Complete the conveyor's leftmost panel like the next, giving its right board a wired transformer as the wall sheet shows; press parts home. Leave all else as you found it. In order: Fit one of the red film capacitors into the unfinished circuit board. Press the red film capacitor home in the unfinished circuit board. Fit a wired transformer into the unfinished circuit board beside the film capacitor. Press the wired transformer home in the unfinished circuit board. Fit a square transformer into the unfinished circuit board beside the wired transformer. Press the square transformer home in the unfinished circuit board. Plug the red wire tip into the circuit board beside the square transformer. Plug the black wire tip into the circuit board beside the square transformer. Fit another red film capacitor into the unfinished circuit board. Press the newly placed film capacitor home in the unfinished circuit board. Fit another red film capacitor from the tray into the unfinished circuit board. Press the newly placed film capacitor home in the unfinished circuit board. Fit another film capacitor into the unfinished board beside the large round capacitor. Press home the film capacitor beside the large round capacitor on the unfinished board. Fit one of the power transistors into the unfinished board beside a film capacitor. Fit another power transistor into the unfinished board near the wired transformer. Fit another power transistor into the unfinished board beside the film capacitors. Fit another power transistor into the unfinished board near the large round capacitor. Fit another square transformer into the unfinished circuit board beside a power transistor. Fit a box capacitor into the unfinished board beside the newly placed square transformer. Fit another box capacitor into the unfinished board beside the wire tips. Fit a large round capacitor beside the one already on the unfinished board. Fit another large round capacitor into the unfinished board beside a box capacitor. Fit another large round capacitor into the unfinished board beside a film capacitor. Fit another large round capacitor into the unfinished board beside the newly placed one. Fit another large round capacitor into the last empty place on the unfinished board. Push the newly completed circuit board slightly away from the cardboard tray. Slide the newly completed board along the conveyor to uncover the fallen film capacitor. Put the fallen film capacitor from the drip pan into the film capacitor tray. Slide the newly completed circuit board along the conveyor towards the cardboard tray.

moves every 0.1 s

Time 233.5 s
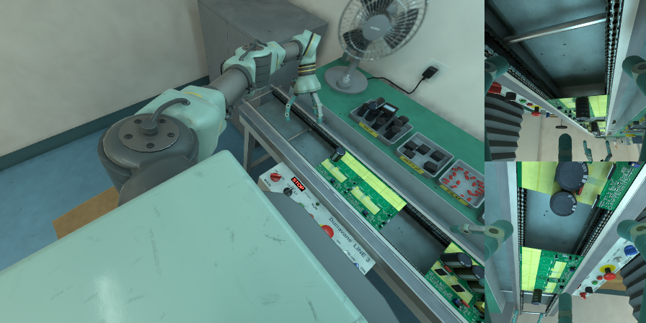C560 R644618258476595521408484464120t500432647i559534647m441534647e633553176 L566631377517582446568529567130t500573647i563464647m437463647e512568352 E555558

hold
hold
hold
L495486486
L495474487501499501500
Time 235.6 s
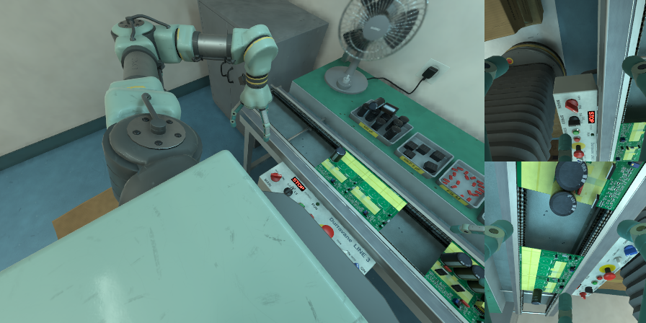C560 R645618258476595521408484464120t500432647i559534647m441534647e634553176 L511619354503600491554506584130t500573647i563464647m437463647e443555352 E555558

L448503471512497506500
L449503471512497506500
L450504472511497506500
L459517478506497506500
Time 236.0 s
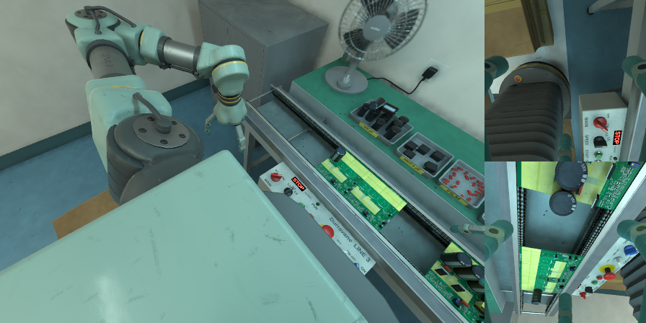C560 R645618258476595521408484464120t500432647i559534647m441534647e634553176 L491620345497600507549495587130t500573647i563464647m437463647e429548345 E555558

L472534484503498505500
L486543490501499503500
L495539490502501501500
L500525493
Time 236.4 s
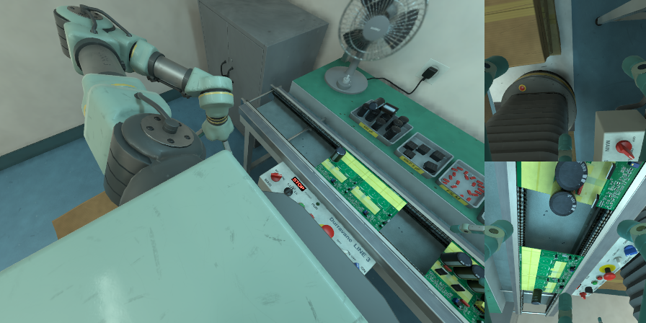C559 R645618258476595521408484465120t500432647i559534647m441534647e634553177 L482631342493599511547494588130t500573647i563464647m437463647e427547343 E555558

L502513495
hold
hold
hold
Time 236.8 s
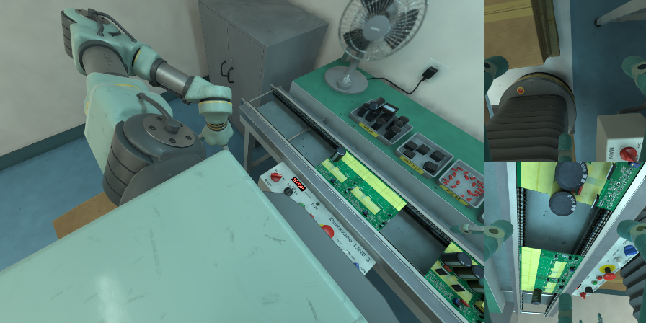C559 R645618258476595521408484464120t500432647i559534647m441534647e634553176 L482635342494599512548492588130t500573647i563464647m437463647e427548344 E555558

L503501496 E496499
E477491
E447480
E412466
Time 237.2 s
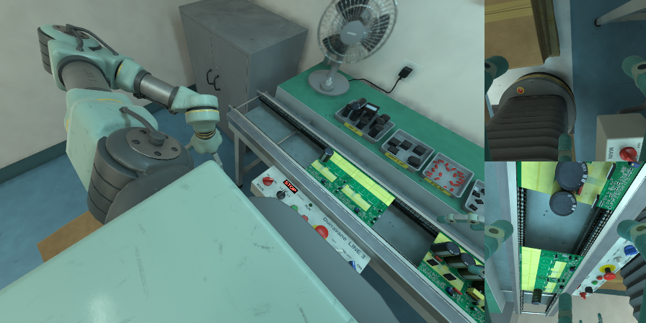C557 R641619275473595518413484454120t500432647i559534647m441534647e639554192 L469636338492599511537492593130t500573647i563464647m437463647e414549333 E548555

E385456
E372451
E375452
E396460
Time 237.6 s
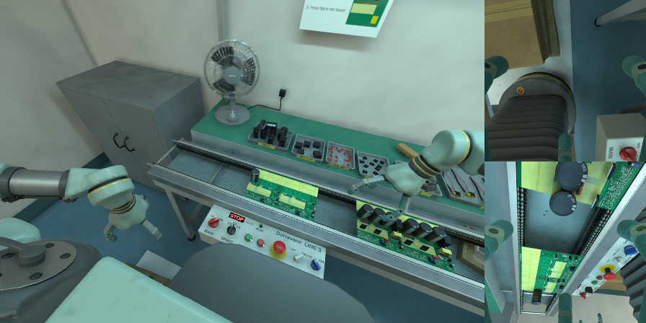C545 R600623335468595502447484417120t500432647i559534647m441534647e640558262 L420641305488599506486492599130t500573647i563464647m437463647e375554274 E519544

E430473
hold
hold
hold
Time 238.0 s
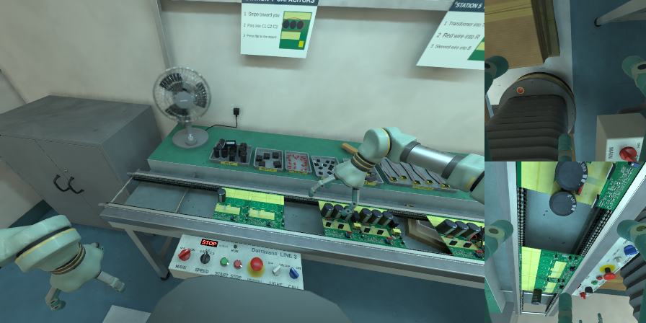C540 R580625350468595496463484409120t500432647i559534647m441534647e632560286 L407642289487599504469492595130t500573647i563464647m437463647e369555250 E508540

hold
hold
hold
R497495492501495498500t500504500i499500500m501500500 L504480501497500499500
R494489484503491496500t500512500i492495500m508495500 L503462503496500498500t500504500i504498500m497498500
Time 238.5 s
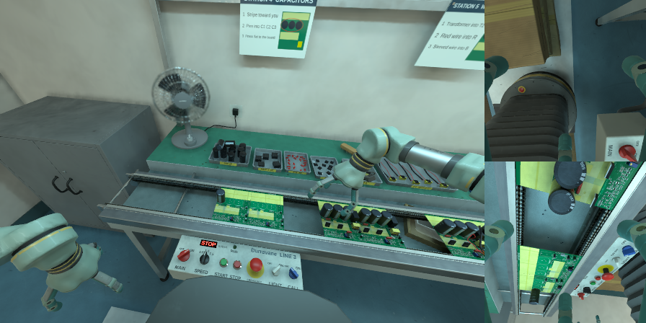C540 R578624349470595496466485407118t500434647i558534647m441534647e632560286 L407638288487599502468494595130t500573647i563464647m437463647e369555249 E508540

R491484478505487494500t500513500i490494500m510494500 L504464503t500509500i508495500m492496500
R492485478504488494500i491494500m510494500 L506483500m493496500
R495490485503491496500i490494500m510494500
Rt500502500i490494500m510494500
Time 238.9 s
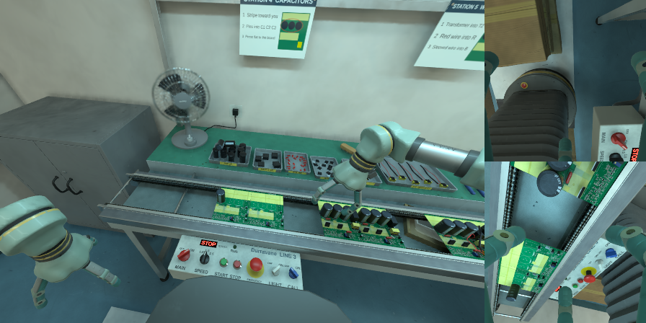C540 R576619342477597498478492403092t500445647i547527647m453527647e635554283 L406631290488599501467495594142t500582647i571459646m429459647e368552246 E508540

Rt500503500i490495500m510494500 L507501499
Rt500506500i490494500m510494500
Rt500508500i490494500m510494500
Rt500510500i489494500m511494500
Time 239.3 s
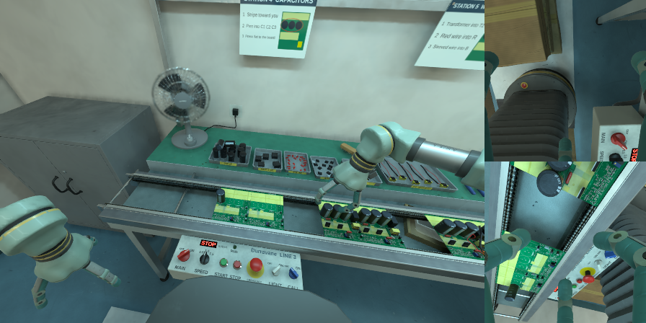C540 R576619342477597497478492403070t500452647i535520647m465520647e635554283 L406631290488599501467495594142t500582647i571459647m429459647e368552246 E508540

Rt500512500i490494500m510494500
Rt500512500i495497500m505497500
Rt500512500i496498500m504498500
Rt500502500i495497499m505497499
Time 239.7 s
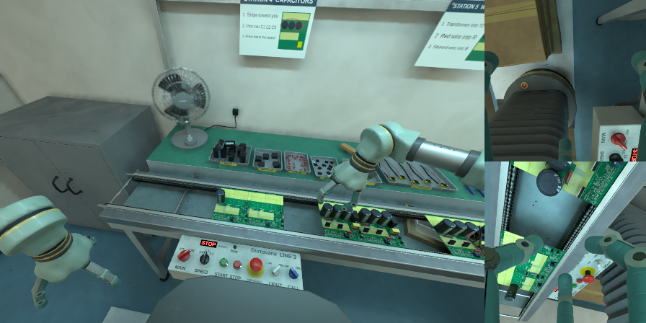C540 R576619342477597497478492403049t500466647i528516647m472516647e635554283 L406631290488599501467495594142t500582647i571459647m429459647e368552246 E508540

Rt500504498i490495497m510495497
R500500498500499500500t500502499i498499499m502499499 L510498506500502501500t500492500i493504500m506504500
R498496493501496498500t500507499i496498499m504498499 L516495522503502503500t500488500i490506500m510506500
R496492488502493497500t500500501i504502501m496502501 L520492540t500488500i490506500m510506500
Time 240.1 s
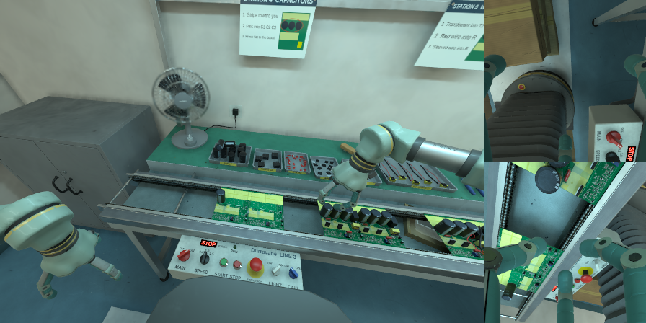C540 R575618341478598497481493402038t500470646i522513645m478513645e635554283 L409630294486599504469492595130t500573647i563463647m437464647e369554250 E508540

R495490486502491496500t500501501i504502501m496502501 L520492551t500491499i491505499m509505499
R495490486502491496500t500499501 L517492556t500494500i490506500m509505500
R495490486502491496500 L517492556t500495500i490506500m509505500
R495490485502492496500 L520490552500501500500t500495500i490506500m510506500e510507528
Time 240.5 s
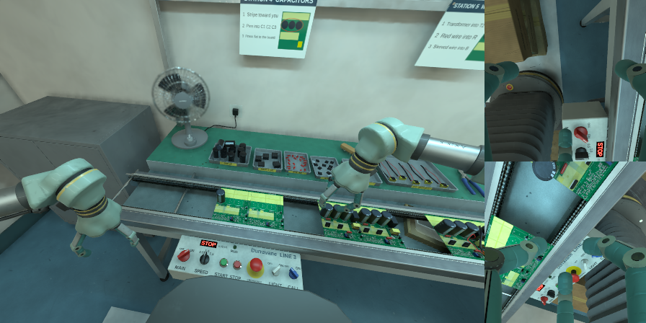C540 R573614335484599498492497400044t500469647i526515646m474515646e636550281 L414627314486599504469492595108t500565647i552470647m447470647e373564267 E508540

R495490485501492496500 L527488544500504500500t500494500i490506500m510506500
R495490485501491496500 L537485532499509499500t500493500i496502500m504502500
R495490486501491496500 L547484515498514498500t500492500i496502500m504502500
R495490485501491496500 L553482503498517497500t500491500i498501500m503501500
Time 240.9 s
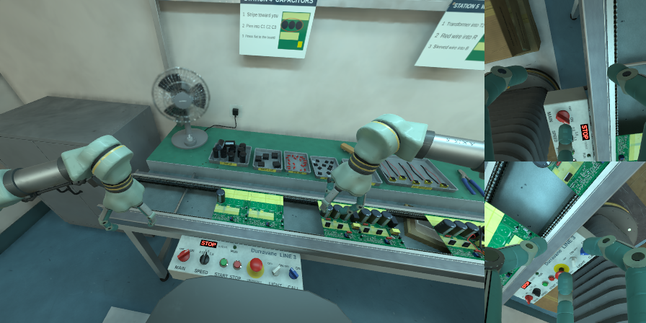C540 R570610330489599498503499400045t500469647i526515646m474515646e636546280 L427621325488599504481494598092t500556647i545474647m454473647e381566283 E508540

R495490485501491496500e474476523 L556481496498518497500t500502500i497502500m503502500
R495490485501491496500 L557480496497519497500t500499500i491505499m508505499
R495490486501491496500 L557481496497519497500t500498500i499500500m501501500
R496490486501491496500 L556481496497519497500
